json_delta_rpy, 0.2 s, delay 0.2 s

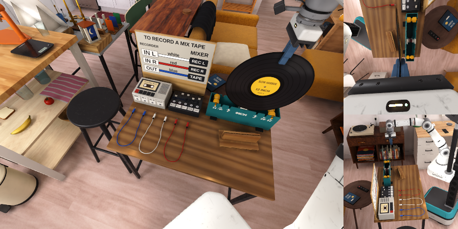R 533 363 456, -1 -1 -100, 75 66 -1, 2. Base. Head 55 55. Camera -34 209 779, 34 47 -82, 81 -58 0

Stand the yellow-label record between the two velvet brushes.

{"arm": {"position": {"x": 15.9, "y": 16.4, "z": -22.8}, "rotation": {"roll": -0.2, "pitch": 0.0, "yaw": -0.6}, "grip": 0.00}}
